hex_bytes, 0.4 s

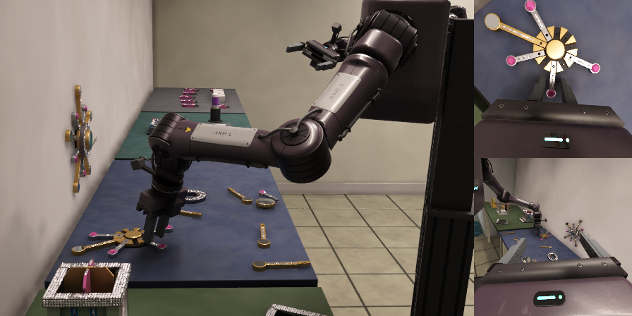R 214 141 1700, -65 7 -75, -71 -39 58, 110. L -177 505 1146, -24 95 17, 58 0 81, 30. Base. Camera 539, 1 27 96, 100 -3 0

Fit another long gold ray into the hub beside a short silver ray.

8037FC7FE80080080000054C92657889A7235E6B99800800800
